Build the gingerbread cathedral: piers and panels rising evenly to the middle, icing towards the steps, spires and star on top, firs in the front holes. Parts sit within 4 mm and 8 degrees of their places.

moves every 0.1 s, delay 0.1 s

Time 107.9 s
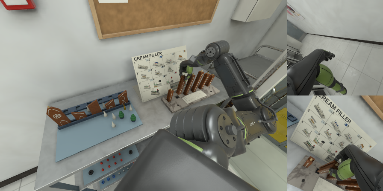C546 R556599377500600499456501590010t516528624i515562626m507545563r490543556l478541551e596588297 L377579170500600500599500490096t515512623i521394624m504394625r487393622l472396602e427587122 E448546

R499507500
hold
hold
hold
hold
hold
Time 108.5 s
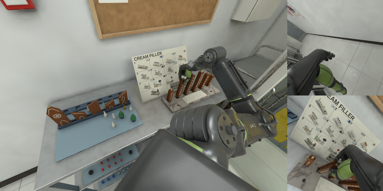C546 R556602377500600499456501590010t516528624i515562626m507545563r490543556l478541551e596588296 L377579170500600500599500490096t515512623i521394624m504394625r487393622l472396602e427587122 E448546

R498501501
hold
hold
R499501500
hold
hold
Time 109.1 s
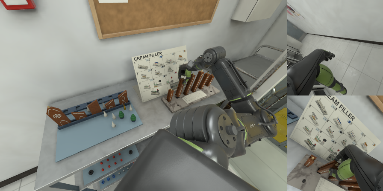C546 R556602377500600499456501590010t516528624i515562626m507545563r490543556l478541551e596588297 L377579170500600500599500490096t515512623i521394624m504394625r487393622l472396602e427587122 E448546

R499505500
R499508500500499499500
R499506500
hold
R500502500
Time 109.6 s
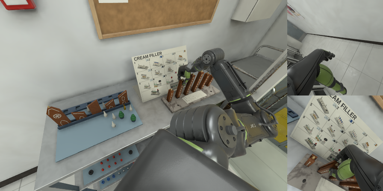C546 R556604377501600499455501589010t516528624i515562626m507545563r490543556l478541551e596589296 L377579170500600500599500490096t515512623i521394624m504394625r487393622l472396602e427587122 E448546

hold
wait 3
R500502500
R500505501500501500500
R500507502
R500507501
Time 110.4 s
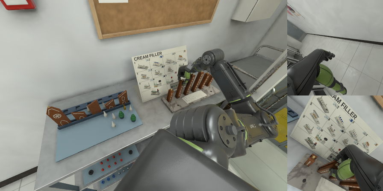C546 R556605377501600499456501590010t516528624i515562626m507545563r490543556l478541551e596589296 L377579170500600500599500490096t515512623i521394624m504394625r487393622l472396602e427587122 E448546

R500506500
R500507500
R499507500
R499505500
hold
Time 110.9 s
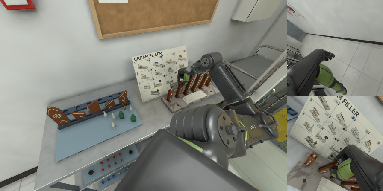C546 R556608377501600499456501590010t516528624i515562626m507545563r490543556l478541551e596590294 L377579170500600500599500490096t515512623i521394624m504394625r487393622l472396602e427587122 E448546

hold
Rt500507498i501493498
Rt500499500i500499500
Rt500498500i500502500
Rt500496500i499504500
Rt500491500i500512500m500500502r500499502l500499502
Rt500492500m500499505r501497503l501497503
Rt500497500i500506500m500499504r500498506l501498505
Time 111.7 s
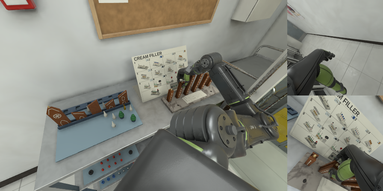C546 R556608377501600499456501590022t515521625i515571626m507545564r490542557l478541552e597590294 L377579170500600500599500490096t515512623i521394624m504394625r487393622l472396602e427587122 E448546

Rt500501500i500501499m500499507r500499504
Rm500500506l500500503
Rm500500505r500500502
Rr500500502l500500502
Rr500500502
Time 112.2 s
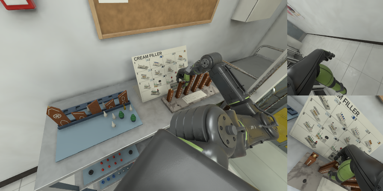C546 R556608377501600499456501590023t515520624i515574625m507543573r490540563l478539558e597590294 L377579170500600500599500490096t515512623i521394624m504394625r487393622l472396602e427587122 E448546

Rr500500502l501500502
Rr500500502
Rr500500502
R499496501m499500501
R499488501e499498506
R493480499e499495510
R482474497e499491515
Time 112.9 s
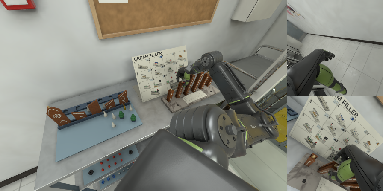C546 R556605377501600499456501590023t515520624i515574625m506543574r490540566l479539559e596589297 L377579170500600500599500490096t515512623i521394624m504394625r487393622l472396602e427587122 E448546

R470475495e498488520
R459483493500500499500e497488522
R453491492e495488524
R450497492e493488525
R449501492e492486526
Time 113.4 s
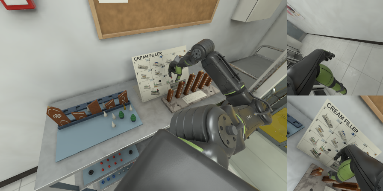C546 R536594374502600500456501590023t515520624i515574625m506543574r490540566l479539559e594582309 L377579170500600500599500490096t515512623i521394624m504394625r487393622l472396602e427587122 E448546

R449502491e490483528
R450503491e488480530
R449504492e484476533
R449504492e480472535
R449503492
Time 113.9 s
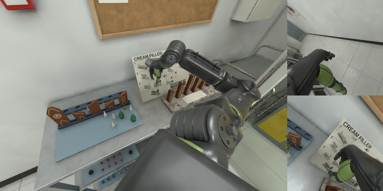C546 R508595369502600500456501590023t515520624i515574625m506543574r490540566l479539559e586569327 L377579170500600500599500490096t515512623i521394624m504394625r487393622l472396602e427587122 E448546

R449504491
R449503491
R449503491
R450503492
R450504492500500501500e451466522
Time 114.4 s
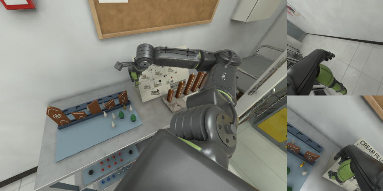C546 R480596364502600500455501589023t515520624i515574625m506543574r490540566l479539559e565549344 L377579170500600500599500490096t515512623i521394624m504394625r487393622l472396602e427587122 E448546

R449504491e447468518
R449502490e446474514
R450503488e445479509
R451503486e446483505
R452503483e446487501
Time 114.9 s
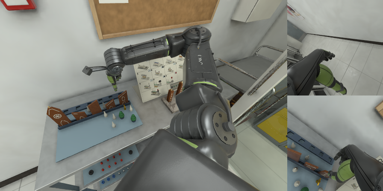C546 R452598358501600500455501589023t515520624i515574625m506543574r490540566l479539559e534536350 L377580170500600500599500490096t515512623i521394624m504394625r487393622l472396602e428587122 E448546

R452502481e446489497
R454503479
R456503475500499501500
R458504472
R460506471500500501500e453499485
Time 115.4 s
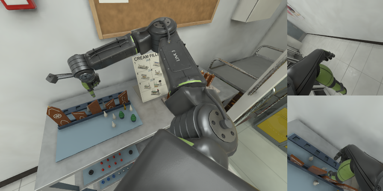C546 R427599346501600500455501589023t515520624i515574625m506543574r490540566l479539559e506533347 L377580170500600500599500490096t515512623i521394624m504394625r487393622l472396602e428587122 E448546

R461510470e453501482
R466517473e459506483
R474524479
R483526487
R492522494
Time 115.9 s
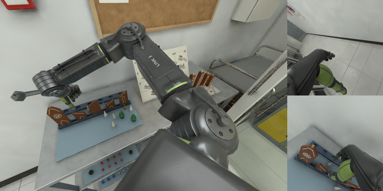C546 R408607332501600499455501589023t515520624i515574625m506543574r490540566l479539559e486537339 L377580170500600500599500490096t515512623i521394624m504394625r487393622l472396602e428587122 E448546

R499515499
R501507500
R501502500500500501500
R501500500
hold
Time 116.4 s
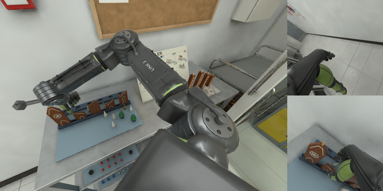C546 R407612331500600500455500589023t515520624i515574625m506543574r490540566l479539559e485539338 L377580170500600500599500490096t515512623i521394624m504394625r487393622l472396602e428587122 E448546

hold
hold
R502500500
hold
R502501501
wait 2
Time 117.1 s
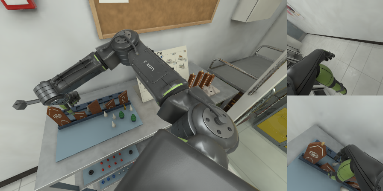C546 R407612331499600500455500589023t515520624i515574625m506543574r490540566l479539559e485539339 L377580170500600500599500490096t515512623i521394624m504394625r487393622l472396602e428587122 E448546

R501507501t500505500i500496500
R502514502501500500500
R502518502t500505500i500496500
R501519501t500504500i500496500
R501516501i500496500
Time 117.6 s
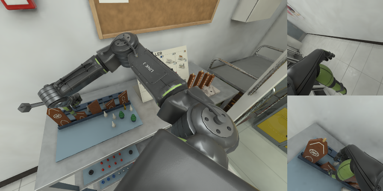C546 R408618332500600500455500589016t516525624i515570625m506543574r490540566l479539559e484543339 L377580170500600500599500490096t515512623i521394624m504394625r487393622l472396602e428587122 E448546

R501512500i500496500
R501507500t500503499i500498499e499499499
Rt500509498i500493498m500500498r500500498l500500499
Rt500502500i500498500m501500500r500501500l500501500
Rt500506498i500494499m500500498r500500499l500500499
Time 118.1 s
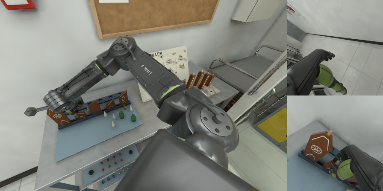C546 R408622332499600500455499589006t516532623i516564624m506543573r490540565l479539559e484544339 L377580170500600500599500490096t515512623i521394624m504394625r487393622l472396602e428587122 E448546

Rt499500501i499500501m500500501r500500501l500500501
Rt500501501i500499501
Rt500500501i500499501
Rt500503500i500496500
Rt500504500i500495500
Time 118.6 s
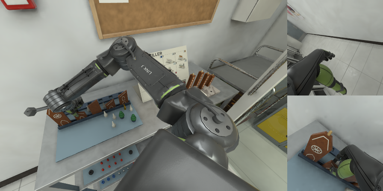C546 R408622332499600500455499589003t515534624i516562625m506543574r490540566l479539560e484544339 L377580170500600500599500490096t515512623i521394624m504394625r487393622l472396602e428587122 E448546

hold
Rt500503500i501496500
Ri501495500
Rt500503499i501496499l500500499
Rt501507497i501493497m500500497r500500497l500500497
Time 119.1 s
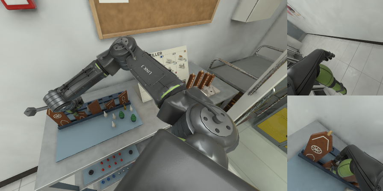C546 R408622332499600500455499589000t515537625i516557626m506543574r490540566l479539560e484544339 L377580170500600500599500490096t515512623i521394624m504394625r487393622l472396602e428587122 E448546

Rt501509497i501493497l501500497
Rt501509497i501492497m500500497r500500497
Rm500500497r500500497l501501497
Rm500500497
Rm500500497r500500497l500500498
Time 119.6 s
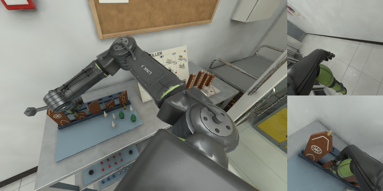C546 R408622332499600500455499589000t515538624i516556625m506543570r490540562l479540555e484544339 L377580170500600500599500490096t515512623i521394624m504394625r487393622l472396602e428587122 E448546

R501499500m500500497r500500497l500500498
R501492500
R500483500m500500497r500501498l500501498
R501477500
R502472500
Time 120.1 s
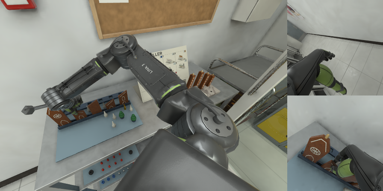C546 R407617332499600500455499589000t515538624i516556625m506544565r490541558l479540552e485541339 L377580170500600500599500490096t515512623i521394624m504394625r487393622l472396602e428587122 E448546

R503463502m500501498r499501499l500501499
R506456503e513475501
R513454505e519473502
R520456508r500501499e526476505
R528463512e533482509
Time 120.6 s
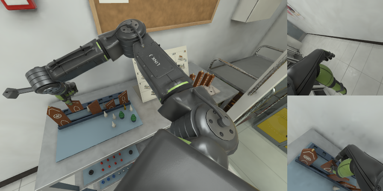C546 R411594334499600501455499589000t515538624i516556625m506545563r490542557l478542551e494528340 L377580170500600500599500490096t515512623i521394624m504394625r487393622l472396602e428587122 E448546

R534469516e538486511
R540477519e544492512
R544485520e548498512
R547492521e550503511
R548495522e552507509
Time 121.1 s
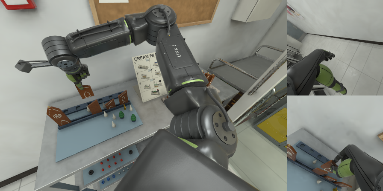C546 R432581343499600501455499589000t515538624i516556625m506545563r490542556l478542551e519525347 L377580170500600500599500490096t515512623i521394624m504394625r487393622l472396602e428587122 E448546

R548498522e553511506
R548499521
R548498521
R547498522
R548498522
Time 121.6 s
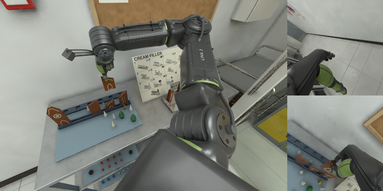C546 R458579355499600501455499589000t515538624i516556625m506545563r490542556l478542551e548535348 L377579170500600500599500490096t515512623i521394624m504394625r487393622l472396602e428587122 E448546

R548498522
R548498522
R548499521
R548498521
R548498522
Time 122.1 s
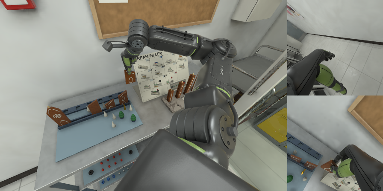C546 R484577367499600501455499589000t515538624i516556625m506545563r490542556l478542551e571552340 L377579170500600500599500490096t515512623i521394624m504394625r487393622l472396602e428587122 E448546

R547498522
R547498522e519529482
R547498522e516529483
R546498522e512524485
R547499522499500500500e510520486
